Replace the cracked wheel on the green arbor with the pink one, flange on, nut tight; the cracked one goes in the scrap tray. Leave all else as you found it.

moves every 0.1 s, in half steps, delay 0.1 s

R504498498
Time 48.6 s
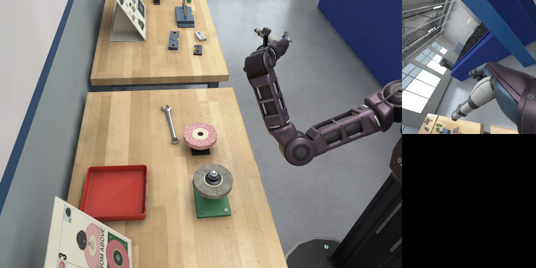C545 R559629491482499598597519518081t513490603i518589604m503590605r489590602l476588586e576677414

R502494498
R502482498e500482500
R502464498e500466502
R504448498e498452502
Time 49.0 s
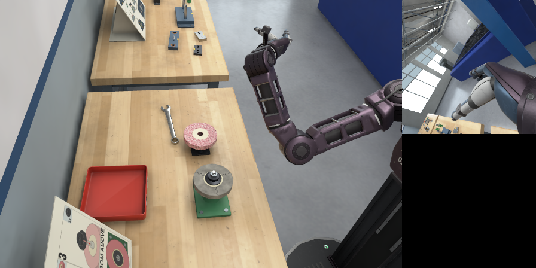C545 R559625491482499598597518518081t513490603i518589604m503590605r489590602l476588586e576673414

R504444498e496448502
R504446498e498450500
R504450498e500452500
R504454498e500454500
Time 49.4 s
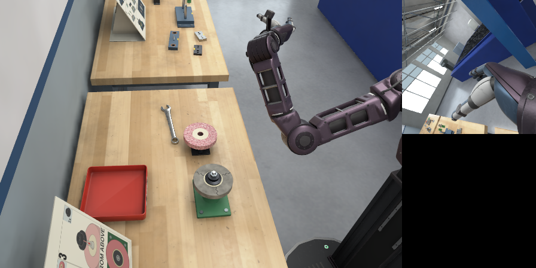C545 R559615491482499598597518518081t513490603i518589604m503590605r489590602l476588586e575663415

R504456500e500458500
R502468498e502466502
R502484498e504482502
hold
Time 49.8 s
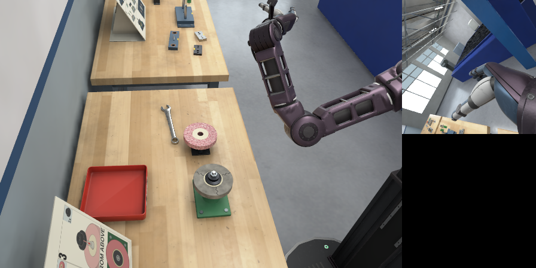C545 R559608491482499598597519518081t513490603i518589604m503590605r489590602l476588586e576656415

hold
hold
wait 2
R504496498
R506492502506500502500
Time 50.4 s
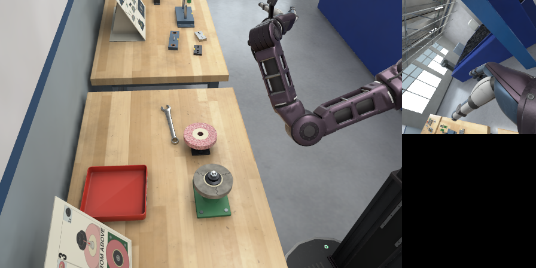C545 R559609491482499598597518518081t513490603i518589604m503590605r489590602l476588586e576657415

R506482504516502502500
R506470508528504501500
R504458508540504503500e505528552
R502448504552502503500e509536568
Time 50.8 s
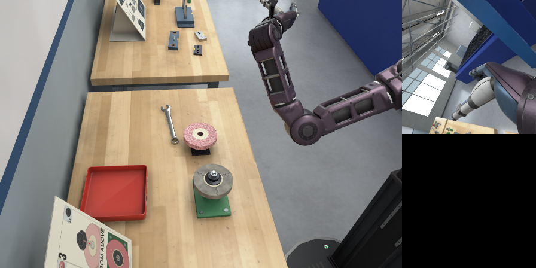C545 R559604493483486598597517519081t513490603i518589604m503590605r489590602l476588586e576660420

R498436496564500501500e516542582
R490430482576496498500e522542594
R479430464586488496500e530542605
R465438445592480490500e540536617
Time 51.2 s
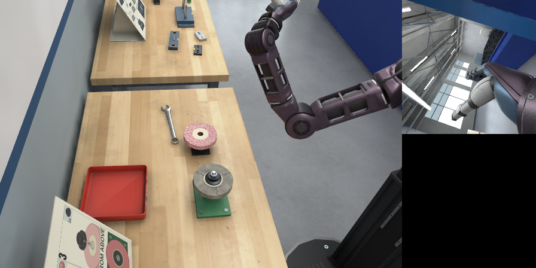C545 R557590490482444581596507526081t513490603i518589604m503590605r489590602l476588586e580668438

R448450423598472480500e551528627
R430474403603464470500e561516635
R416510386603456458500e567500637
R399552362605444440500
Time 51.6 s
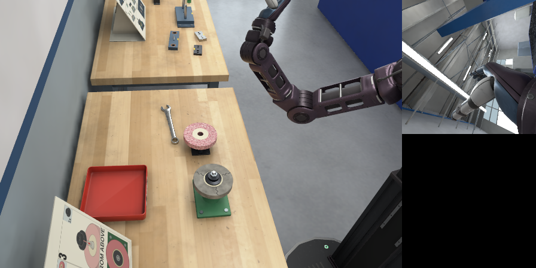C545 R544581473459412523587469538081t513490603i518589604m503590605r489590602l476588586e591672464

R388600332602434418500
R400636324588436402500e554476583
R427640338574448402500e535472559
R453618369564462411500e519460550
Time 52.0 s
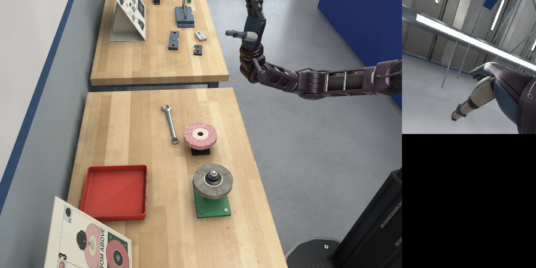C545 R522604438426457449534410526081t513490603i518589604m503590605r489590602l476588586e602667481

R472602401560474419500e509446548
R484600428556484423500
R497604454554494425500
R507608476553502429500
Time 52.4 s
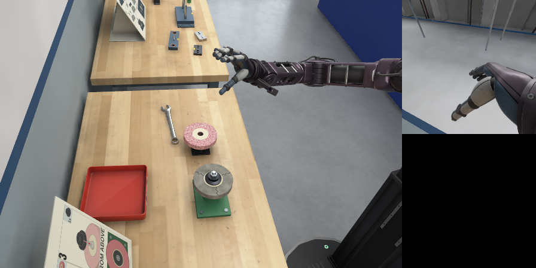C545 R516628419430524432478403489081t513490603i518589604m503590605r489590602l476588586e603657489

R518608496551508433500e507442534
R524604513547512437500e507440532
R529592529543518445500e509444528
R533580537541520453500e508452522
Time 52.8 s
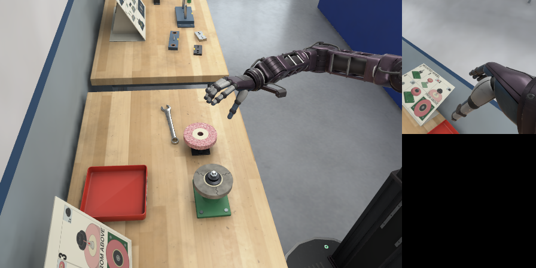C545 R520651420450572452437432463081t513490603i518589604m503590605r489590602l476588586e605647495

R533570543537520459500e508458518
R533556545533520463500e508464516
R531544541527518471500e506472510
R527532535522516478500e506474510
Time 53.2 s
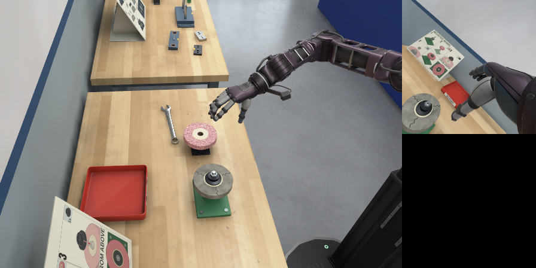C545 R527666430468592479416462461081t513490603i518589604m503590605r489590602l476588586e606640498

R519522526516512484500
R512512516510506490500
R506506506506502496500
hold
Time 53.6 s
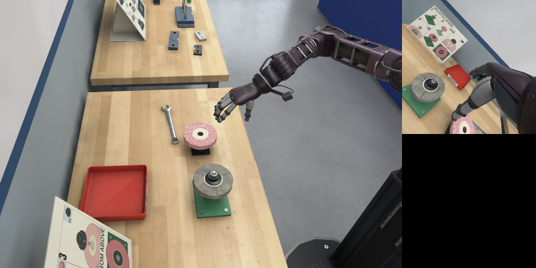C545 R530670436476597490410474464081t513490603i518589604m503590605r489590602l476588586e607637499

hold
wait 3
R502498496
hold
R502498496
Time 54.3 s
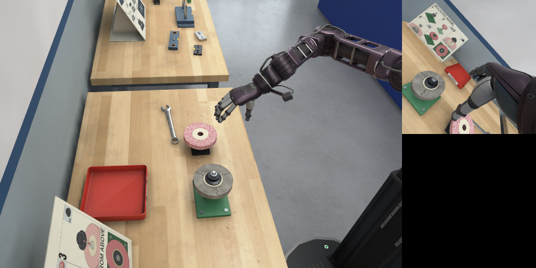C545 R531670436476597490410474464081t513490603i518589604m503590605r489590602l476588586e607638499

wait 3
Rm500498500
Ri498500500m500483498r500489501l500497502
Ri496500500m500460486r500467495l501480506
Ri496500500m501453466r501449473l505453495
Ri497500500m502468462r502460457l506450470
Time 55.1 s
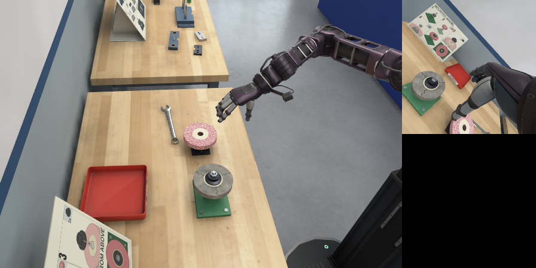C545 R531670435476597490410474464071t513490603i515589604m503558597r490564600l477573591e607638499

Rm501488474r502480464l504470461
Rm501498489r501496483l501493472
Rl500501489
Rt500502501i500498501r500500496l500501496
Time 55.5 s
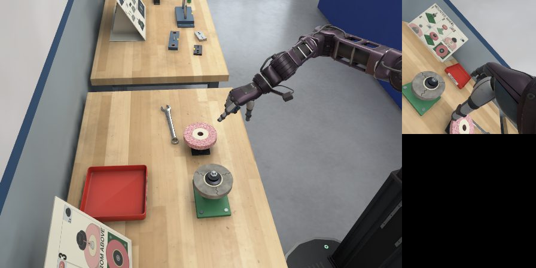C545 R531670436476597490410474464061t513489603i513589604m505537563r492533559l482532553e607638499

R494514486502500496500t500512501i500489501
R485534468504500492500
R475554449506502486500t500512500i500488500
R469568437508502484500t500511500i500488500
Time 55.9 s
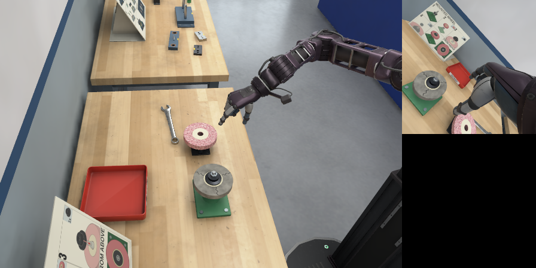C545 R529675432480598492409478464044t513501605i513578605m505537563r492533556l482533550e601647493

R467572431508500482500t500512500i500487500
R471570433508500482500t500512500i500488500
R475564441508500484500t500510500i500495500
R477554450506500488500t500507500i500495500
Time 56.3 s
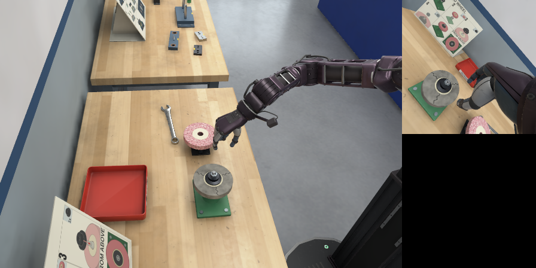C545 R522689419493600497407492463022t513515605i513562605m505537563r492533556l482533550e591660477

R481544460504500490500t500501499i500494499m500500499
R487534468504500494500t500499500i500499500
R494520480502500496500t500507499i500494499r500500499
R498508490t500500501i500501500
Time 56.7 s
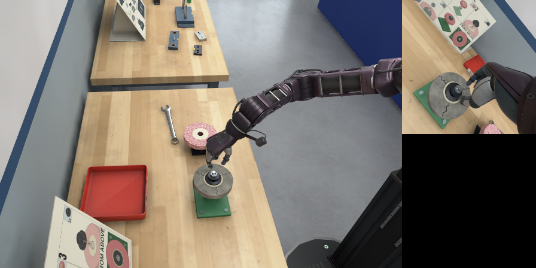C545 R519698412500600500407500463017t513518604i513559605m506537562r492533556l482533550e587663468

Rt500505499i500495499
Rt500499500i500502501m500500501
Rt500499500
hold
Rr500500501
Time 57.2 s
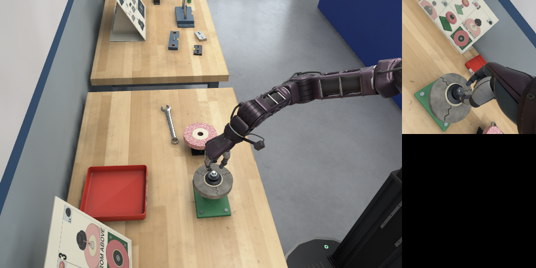C545 R518698411500600500407500463015t513520604i513558606m506536563r492533555l482533550e587664468

R504498500
hold
hold
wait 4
R498500498
